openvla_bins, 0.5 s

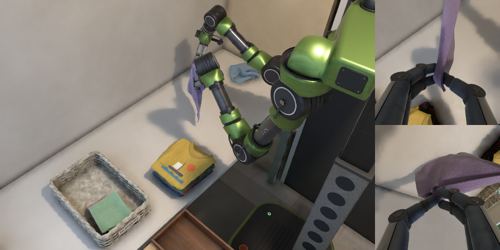R 46 -305 1658, -31 84 45, 4 49 -87, 0, tips 0 -7 141, 12 8 145, -12 8 144. L 58 -167 1534, -35 23 91, 94 6 35, 0, tips 0 5 141, 12 -7 144, -12 -6 144. Base. Camera 2050, 1 -70 -72

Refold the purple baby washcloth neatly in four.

144 144 145 133 122 135 0 128 128 128 128 128 128 128 128 128 143 142 144 114 127 135 0 128 128 128 128 128 128 128 128 128 128 128 128
